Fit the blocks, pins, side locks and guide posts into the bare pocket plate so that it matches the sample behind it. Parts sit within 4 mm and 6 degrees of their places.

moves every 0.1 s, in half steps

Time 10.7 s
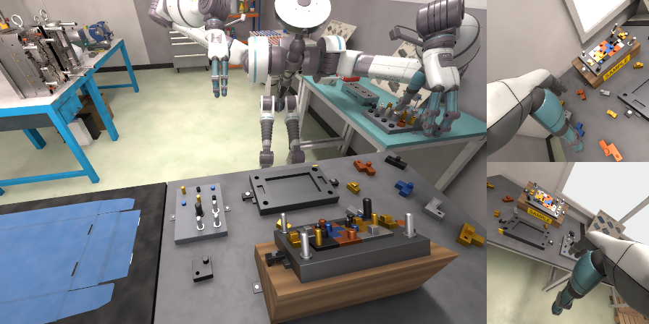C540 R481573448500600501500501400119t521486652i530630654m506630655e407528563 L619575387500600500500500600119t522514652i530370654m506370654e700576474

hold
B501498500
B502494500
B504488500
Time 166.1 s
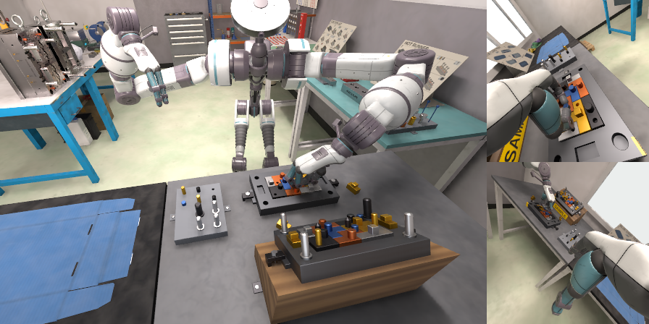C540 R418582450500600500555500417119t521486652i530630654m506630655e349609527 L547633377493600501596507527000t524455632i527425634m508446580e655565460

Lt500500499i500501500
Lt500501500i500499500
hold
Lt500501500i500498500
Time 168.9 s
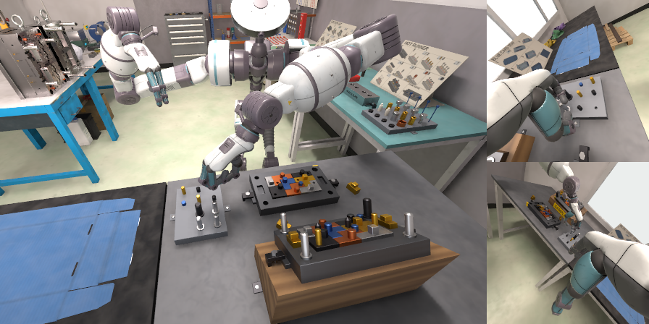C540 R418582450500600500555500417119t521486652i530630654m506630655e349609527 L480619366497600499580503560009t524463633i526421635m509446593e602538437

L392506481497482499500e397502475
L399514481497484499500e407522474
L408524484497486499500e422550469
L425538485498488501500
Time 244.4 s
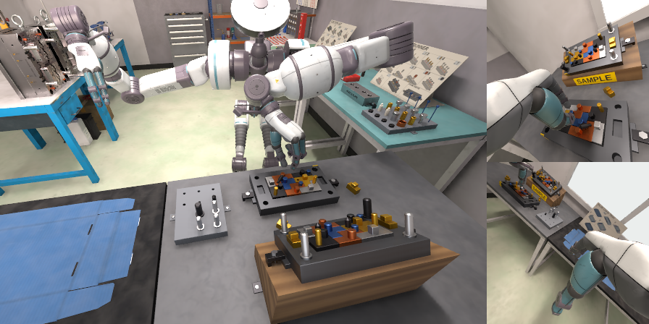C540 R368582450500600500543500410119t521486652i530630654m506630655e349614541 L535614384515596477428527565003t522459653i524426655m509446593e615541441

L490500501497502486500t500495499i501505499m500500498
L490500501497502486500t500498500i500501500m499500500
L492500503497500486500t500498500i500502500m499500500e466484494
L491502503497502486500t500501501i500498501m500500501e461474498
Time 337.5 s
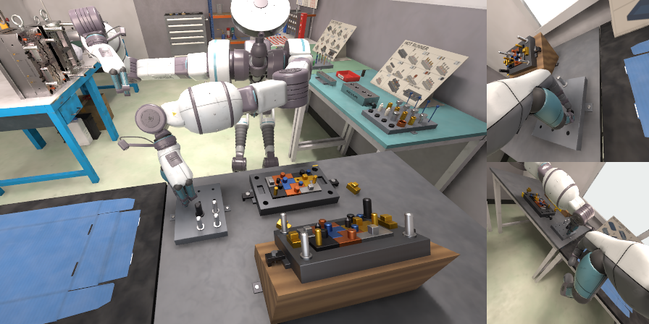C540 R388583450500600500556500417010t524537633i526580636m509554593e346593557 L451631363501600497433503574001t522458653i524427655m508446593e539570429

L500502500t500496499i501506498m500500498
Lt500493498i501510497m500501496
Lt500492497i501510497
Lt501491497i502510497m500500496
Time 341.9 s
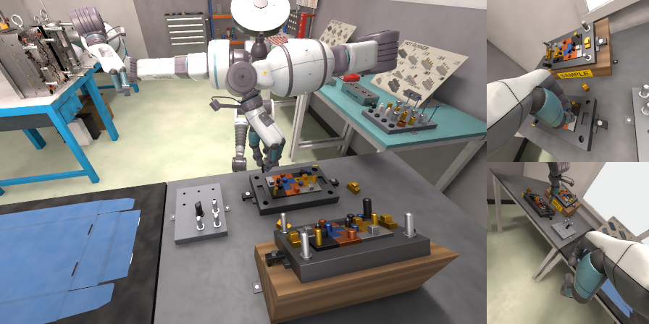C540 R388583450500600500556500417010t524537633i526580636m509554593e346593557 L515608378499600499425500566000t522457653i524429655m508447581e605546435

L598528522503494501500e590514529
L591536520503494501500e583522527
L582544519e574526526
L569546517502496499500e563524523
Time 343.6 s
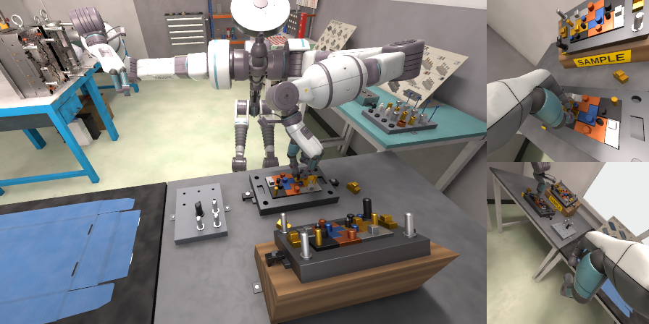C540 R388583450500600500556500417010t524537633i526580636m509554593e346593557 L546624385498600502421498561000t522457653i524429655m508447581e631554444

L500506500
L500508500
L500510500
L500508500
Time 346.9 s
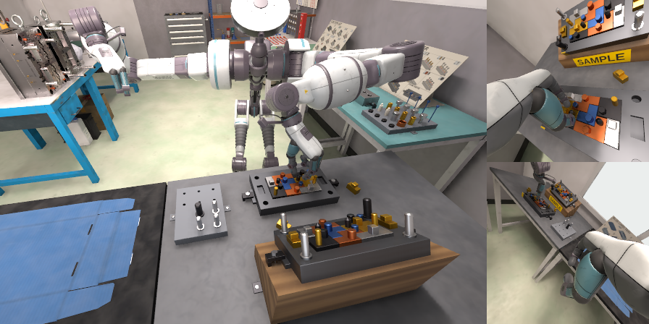C540 R388583450500600500556500417010t524537633i526580636m509554593e346593557 L546624385498600501421498561009t521463653i523421655m509446592e631554444

L506474500
L518470498499504498500e516480516
L533466497499508498500
L552466497500512500500
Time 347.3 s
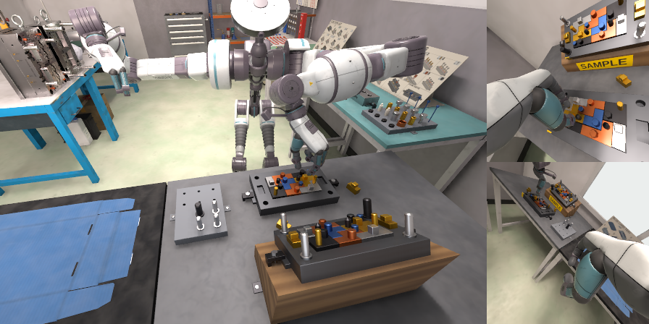C540 R388583450500600500556500417010t524537633i526580636m509554593e346593557 L550617384499600501423499563009t521463653i523421655m509446592e634551447

L571474497500516500500
L589488495498518501500e579508560
L599506494497520499500e586516568
L599522494497522499500e585526571
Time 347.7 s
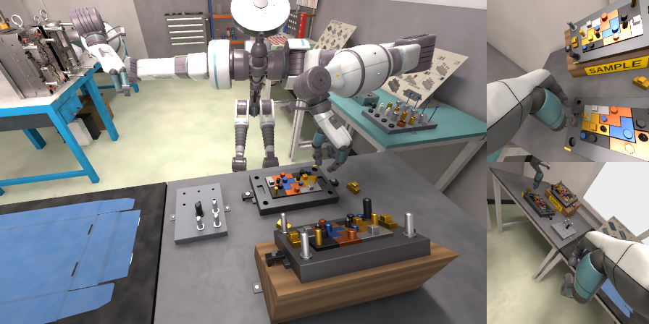C540 R388583450500600500556500417010t524537633i526580636m509554593e346593557 L567615383499600501432499573009t521463653i523421655m509446592e650553459

L597536495498522501500e581536572
L593544494498520501500e574540570
L585546495498518501500e561542562
L568542496497514499500e546536550
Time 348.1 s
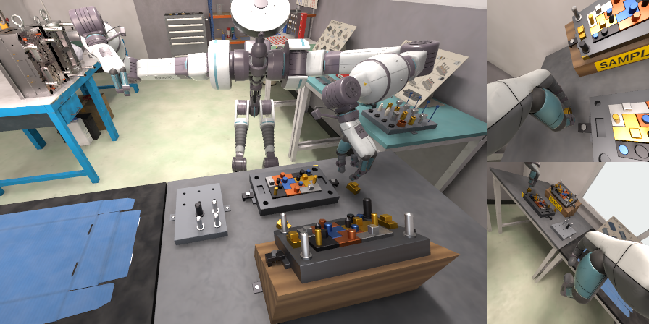C540 R388582450500600500556500417010t524537633i526580636m509554593e346593557 L586623382500600500443500582009t521463653i523421655m509446592e665561473

L549532496497510499500e531526536
L531520498500508500500e518516523
L516512499500504500500e511510513
L506506500e504502505
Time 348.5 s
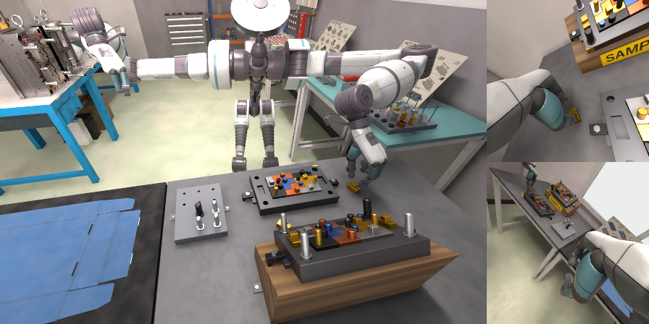C540 R388583450500600500556500417010t524537633i526580636m509554593e346593557 L594628381500600500448500586009t521463653i523421655m509446592e670565479

R500500500
L502500499
hold
hold
hold
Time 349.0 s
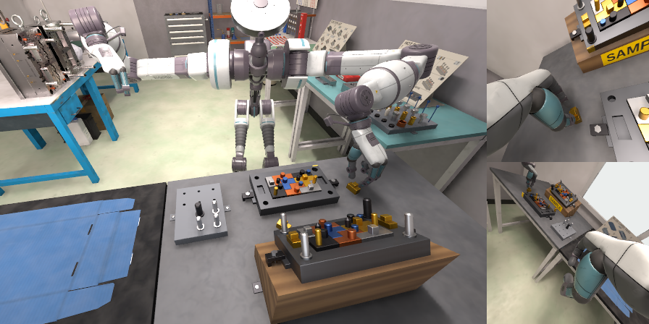C540 R388583450500600500556500417010t524537633i526580636m509554593e346593557 L595628381500600499448501586009t521463653i523421655m509446592e670565479

L501520502t500504500i499496500
L501538502t500507500i499493500
L500540500t500510500i499490500
L499524498501500502500t500510500i499490500
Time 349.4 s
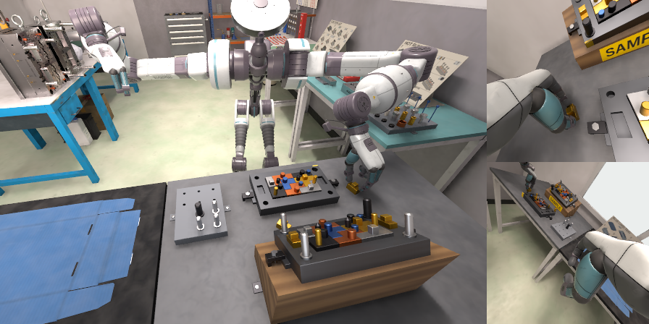C540 R388583450500600500556500417010t524537633i526580636m509554593e346593557 L595633382500600499448501586016t521467653i523416655m509446592e670567478

L500514500i499492500
L500508500t500504500i499496500
L500506500
hold
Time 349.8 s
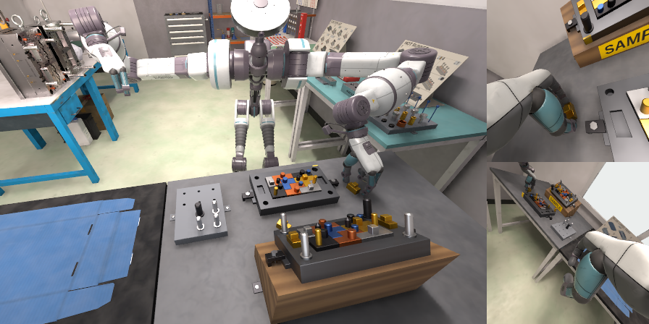C540 R388582450500600500556500417010t524537633i526580636m509554593e346593557 L595636381500600500448500586029t521476653i522407655m509446592e670568478

hold
hold
Lt500495500i500504500
Lt501493500i501505500
Li501506500
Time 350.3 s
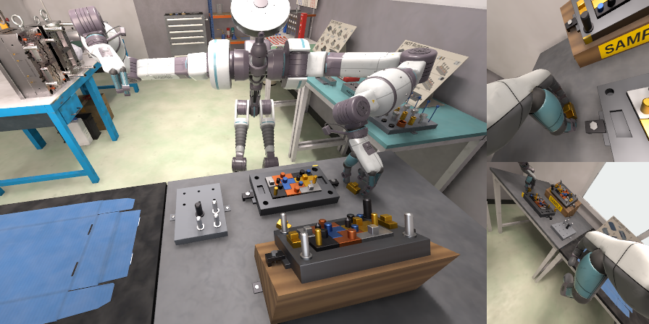C540 R388582450500600500556500417010t524537633i526580636m509554593e346593557 L595637381500600500448500586024t521472653i522410655m509446592e670568478

Lt500495500i501505500
Lt500501500i501505500
Lt500495499i500506499
Lt501488497i501512497m500500497
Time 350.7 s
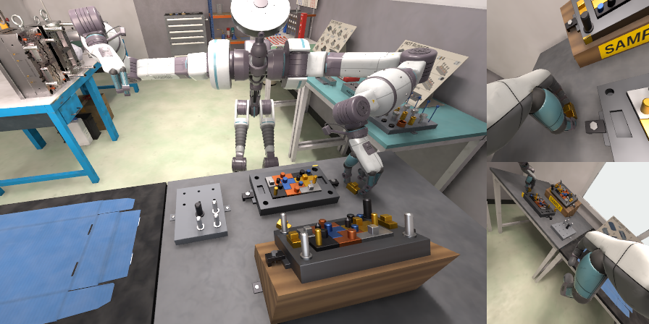C540 R388583450500600500556500417010t524537633i526580636m509554593e346593557 L595637381500600500448500586020t521471653i523414655m509446592e670568478

Lt502481496i502516496m500501496
hold
Lt501481496i502517496m500500496
L500498500m500500496
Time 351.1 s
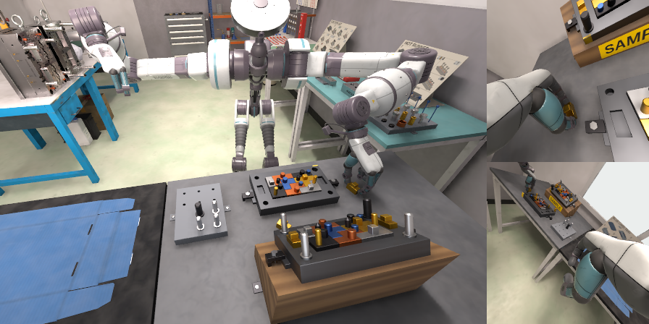C540 R388583450500600500556500417010t524537633i526580636m509554593e346593557 L595637381500600500448500586018t522469653i523415655m509447588e670568478

L500494500m500500496
L500486500m500500496
L500478500
L500474500m500500496e502484506
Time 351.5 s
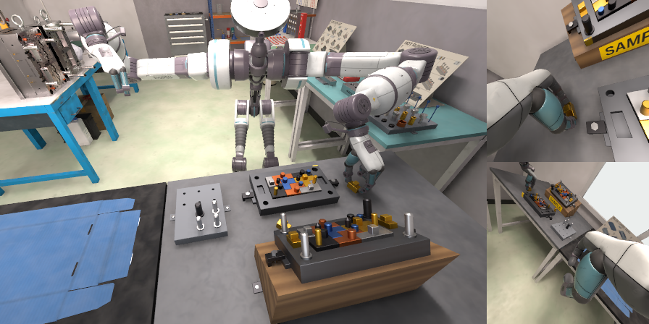C540 R388583450500600500556500417010t524537633i526580636m509554593e346593557 L595634381500600500448500586018t521468653i522414655m509446583e670568478

L500472500
L498474501m500499497
L500482500
L500490500
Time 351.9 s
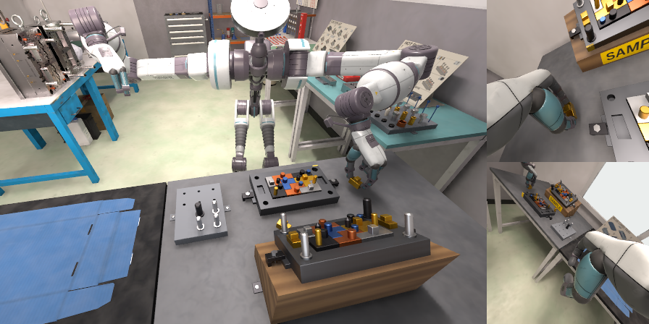C540 R388582450500600500556500417010t524537633i526580636m509554593e346593557 L595629381500600500448500586018t521468653i522414655m509446579e670565479

Lm500499499
hold
hold
Li503517496m499502502
hold
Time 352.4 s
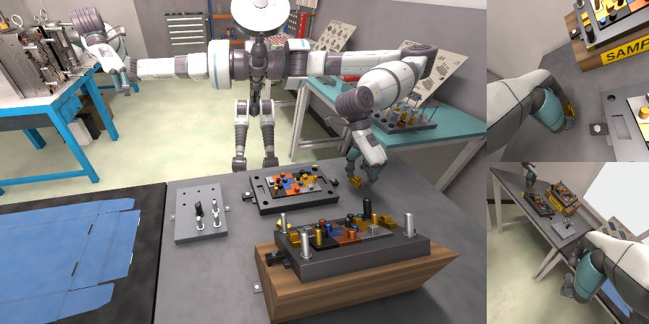C540 R388583450500600500556500417010t524537633i526580636m509554593e346593557 L595629381500600500448500586018t521468653i523414655m508446579e670565479

Lm499502502
Lm500502502
Lm500502502
Lt502483496m500502502
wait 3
L486486503500504500500
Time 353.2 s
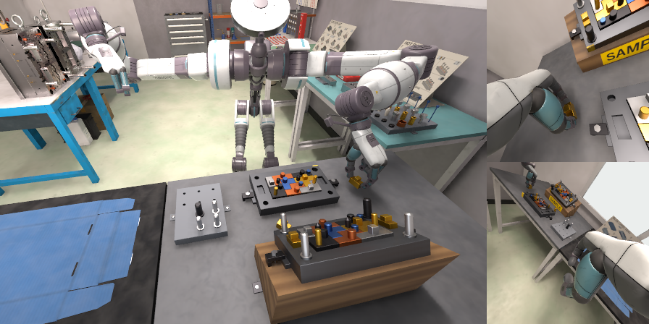C540 R388583450500600500556500417010t524537633i526580636m509554593e346593557 L595629381500600500448500586016t521468653i523414655m508449583e670565479

L472472505500508500500
L456464508500514500500
L444466510500516500500e484478484
L434476511500518500500e477478476
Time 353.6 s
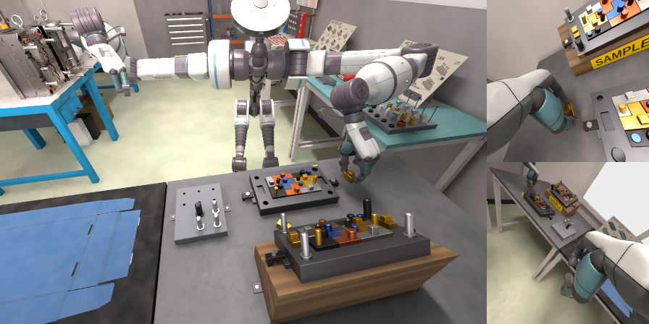C540 R388582450500600500556500417010t524537633i526580636m509554593e346593557 L586623383500600500456500590016t521468653i523414655m508449583e668562477

L430488511500520500500e479484475
L432504510500520500500e481494475
L440514510500518500500e481500475
L454518509500512500500e485500480
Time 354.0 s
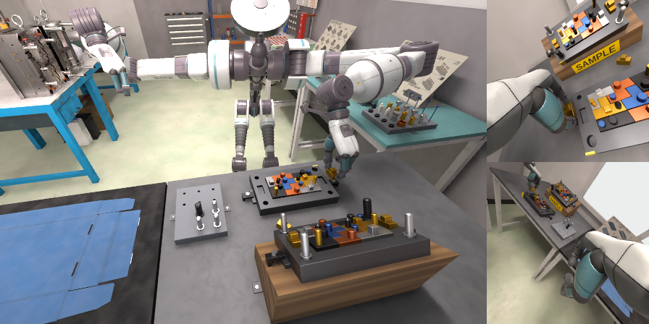C540 R388583450500600500556500417010t524537633i526580636m509554593e346593557 L572623385500600500469500595016t521468653i523414655m508449583e664560471

L468516506501508502500
L482512504501506502500
L490508501
hold
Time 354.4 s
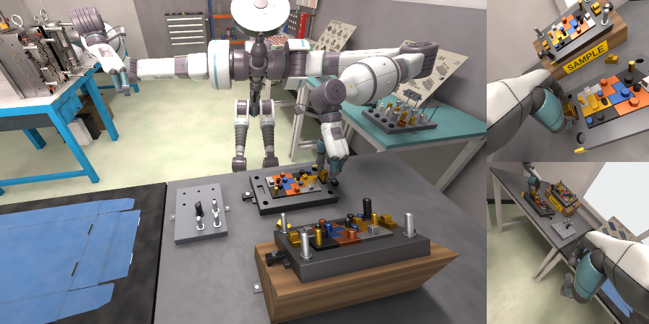C540 R388583450500600500556500417010t524537633i526580636m509554593e346593557 L568626386500600500473500596016t521468653i523414655m508449583e662561469

hold
hold
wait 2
L503504501500502500500
L503508501
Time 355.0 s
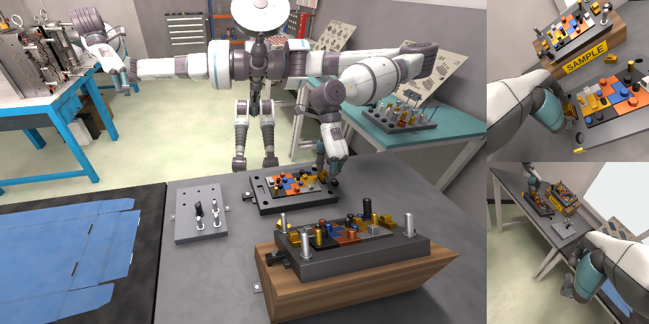C540 R388583450500600500556500417010t524537633i526580636m509554593e346593557 L568626386500600500473500596016t521468653i523414655m508449583e662561469

L502508499
L500506500
L500506500
L498506501
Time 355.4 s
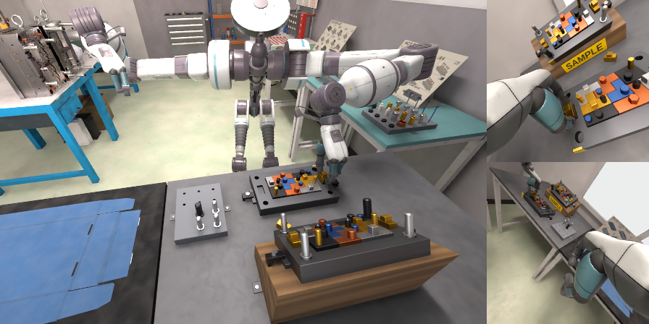C540 R388583450500600500556500417010t524537633i526580636m509554593e346593557 L568628386500600500474500596016t522468653i523414655m508449583e662562469

L500506500
L500508500
L500506500
hold
